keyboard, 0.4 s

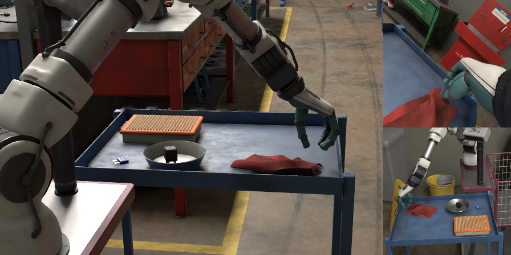R 263 512 1368, 0 100 1, 100 0 7, 20, tips 15 29 125, 21 64 125, 4 65 125, -13 65 122. Camera 576, -1 32 95, 100 3 0

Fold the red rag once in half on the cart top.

> f5 s6 e15 x1
